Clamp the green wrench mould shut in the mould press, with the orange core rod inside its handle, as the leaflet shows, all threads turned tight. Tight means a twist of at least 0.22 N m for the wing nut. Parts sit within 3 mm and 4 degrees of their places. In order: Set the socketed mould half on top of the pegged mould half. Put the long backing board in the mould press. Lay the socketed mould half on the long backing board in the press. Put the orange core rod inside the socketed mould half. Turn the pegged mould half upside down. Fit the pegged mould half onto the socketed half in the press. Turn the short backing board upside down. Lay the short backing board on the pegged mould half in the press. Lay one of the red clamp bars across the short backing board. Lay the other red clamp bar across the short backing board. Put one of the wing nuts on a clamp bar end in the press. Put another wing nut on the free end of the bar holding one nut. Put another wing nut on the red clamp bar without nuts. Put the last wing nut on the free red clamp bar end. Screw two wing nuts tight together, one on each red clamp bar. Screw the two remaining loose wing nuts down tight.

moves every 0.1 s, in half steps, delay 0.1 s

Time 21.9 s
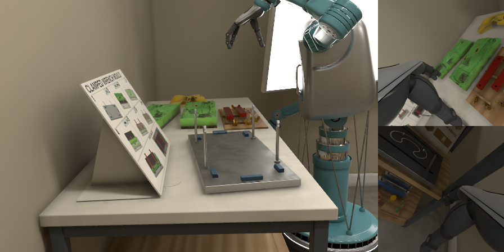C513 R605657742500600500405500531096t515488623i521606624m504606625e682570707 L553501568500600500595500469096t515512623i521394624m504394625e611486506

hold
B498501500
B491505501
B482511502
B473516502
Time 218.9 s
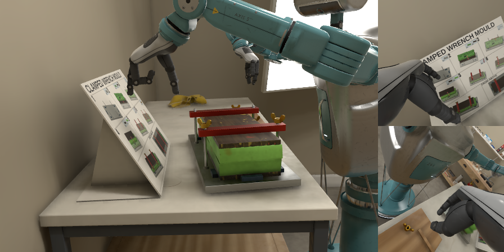C513 R561537586500600500528500404010t515529624i515564625m506544574e602513650 L477522439501594534600502494062t515505624i515401625m506457574e564506403

hold
hold
hold
R500538500
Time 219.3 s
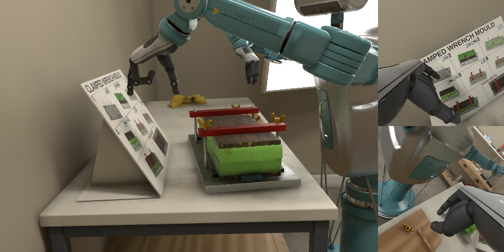C513 R561537585500600500528500404010t515529624i515564625m506544574e602513650 L477522439501594534600501494062t515505624i515401625m506457574e565506403

R500574500
R502588501
R502588501
R502588499
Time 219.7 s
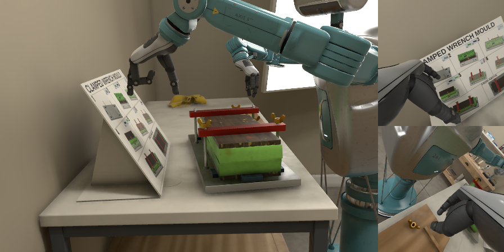C513 R561552586500600500528500404010t515529624i515564625m506544574e604518651 L477522439501594534600501494062t515505624i515401625m506457574e564506403

R502582501e513522504
R502550501
hold
hold
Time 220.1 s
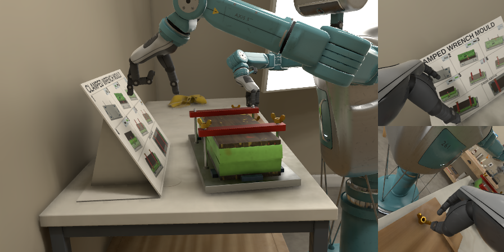C513 R561566586500600500528500404010t515529624i515564625m506544574e606523652 L477522439501594534600501494062t515505624i515401625m506457574e564506403

R500500500
R500504500
R499516502
R498528501
R497536503
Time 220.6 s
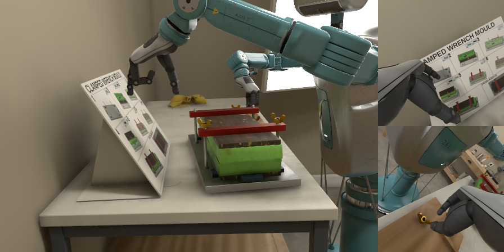C513 R561567586500600500528500404010t515529624i515564625m506544574e606524652 L477522439501594534600502494062t515505624i515401625m506457574e564506403

R497534503499498502500
R499522502
hold
hold
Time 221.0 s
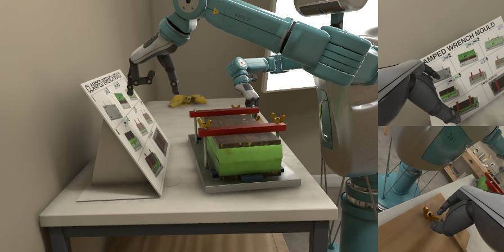C513 R561574586499600499529500404010t515529624i515564625m506544574e607526651 L477522439501594534600501494062t515505624i515401625m506457574e564506403

Rt500503500i500498500
Rt500505500i500496500
Rt500505500i500495500
Rt500505500i500495500
Rt500504500i501495500
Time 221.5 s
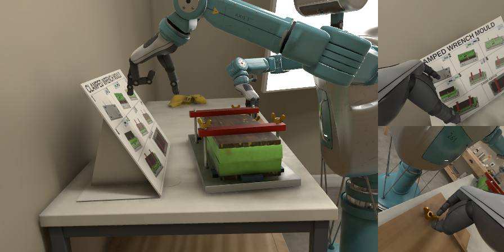C513 R561574586499600500529500404004t515533624i515561625m506544574e607526651 L477522439501594534600501494062t515505624i515401625m506457574e564506403

Rt500504500i501495500
Rt500504500i501495500
Rt500504500i500495500
Rt500504500i500495500
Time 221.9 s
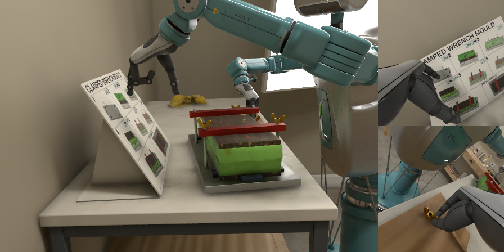C513 R561574586499600500529500404000t515538624i516556626m506544574e607526651 L477522439501594534600501494062t515505624i515401625m506457574e564506403

Rt500504498i500495498
Rt501511496i502489495m500500497
Rt502518492i503482491
R500498500t502519492m500500497
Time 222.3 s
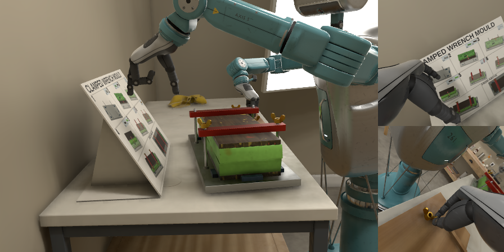C513 R561574586499600500529500404000t515539624i516553625m506544574e607526651 L477522439501594534600501494062t515505624i515401625m506457574e564506403

R500488500i501482492m500500497
R500474500i494488494m500500497
R497464497t506506498m500500497
R491458489500504500500i501491496m500500497
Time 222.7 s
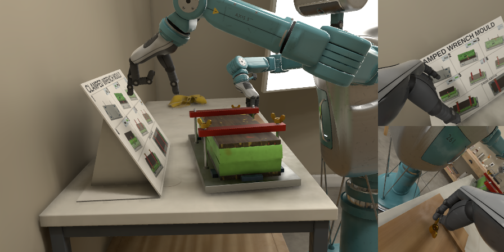C513 R561571586499600500529500404000t507551619i519545622m506544570e607526652 L477522439501594534600501494062t515505624i515401625m506457574e564506403

R471462466501512498500i501496498m500500497
R451466443501520498500m500500497
R442468430500524500500m500500497e435486467
R441468427499526502500m500500497e436482464
